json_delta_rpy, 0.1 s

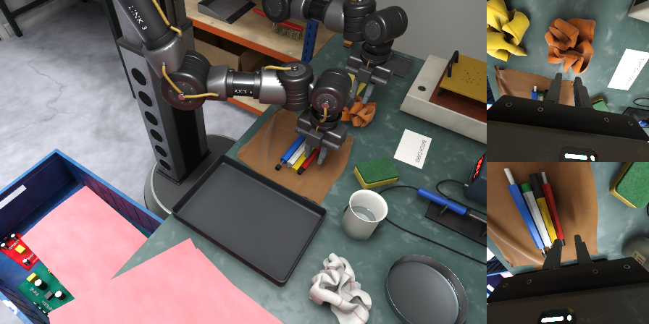R 479 -83 64, 1 -1 -100, 100 0 1, 26. L 496 139 108, 0 0 -100, 100 -1 0, 24. Base. Camera 637 -634 741, -35 51 -79, 83 56 0

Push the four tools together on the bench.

{"right": {"position": {"x": -4.8, "y": 8.0, "z": 0.0}, "rotation": {"roll": 0.1, "pitch": 0.1, "yaw": 0.0}}, "left": {"rotation": {"roll": -0.1, "pitch": -0.2, "yaw": -0.1}, "grip": 0.24}}
